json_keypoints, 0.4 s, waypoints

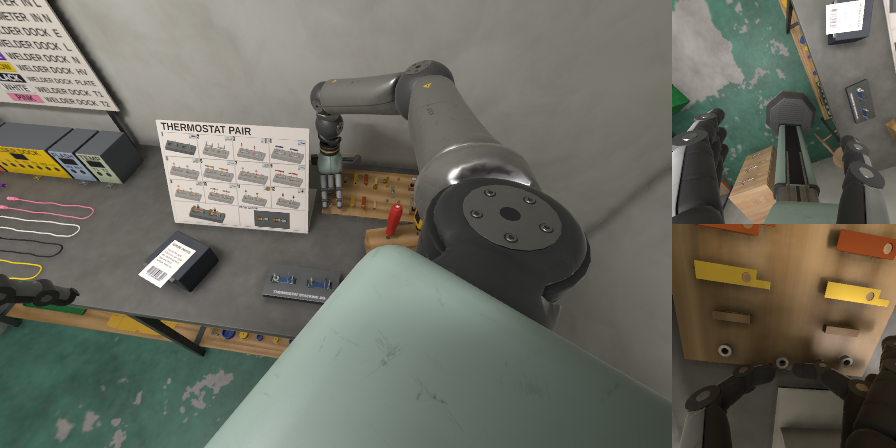R 524 -573 21, -1 2 -100, -67 74 2, 16, tips 0 -18 129, 23 102 129, 0 16 131, -23 98 134. L 398 102 403, 0 0 -100, 0 -100 0, 126, tips 0 76 145, 23 -74 147, 0 -74 147, -23 -74 147. Base. Head -52 52. Camera 101 -61 671, 38 -48 -79, -79 -62 0
{"right": {"points": [525.2, -575.1, 140.7, 536.0, -586.0, 20.3, 511.6, -559.3, 21.1], "thumb": [0.0, -18.0, 128.9], "index": [23.0, 102.1, 129.3], "middle": [0.0, 15.9, 130.7], "ring": [-23.0, 97.6, 133.5]}, "left": {"points": [398.4, 101.7, 523.2, 398.1, 28.8, 403.1, 398.0, 174.9, 403.3], "thumb": [0.0, 75.7, 144.9], "index": [23.0, -74.0, 146.6], "middle": [0.0, -74.0, 146.6], "ring": [-23.0, -74.0, 146.6]}, "base": [0.0, 0.0, 0.000], "head": [-0.907, 0.909]}

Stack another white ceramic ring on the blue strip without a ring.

{"right": {"points": [525.9, -575.3, 129.9, 536.8, -586.2, 9.5, 512.3, -559.4, 10.3], "thumb": [0.0, -17.4, 128.9], "index": [23.0, 102.3, 129.1], "middle": [0.0, 16.0, 130.6], "ring": [-23.0, 102.2, 128.8]}, "left": {"points": [398.5, 101.8, 523.2, 398.3, 28.7, 403.2, 398.2, 174.8, 403.2]}, "base": [0.1, 0.2, 0.000]}
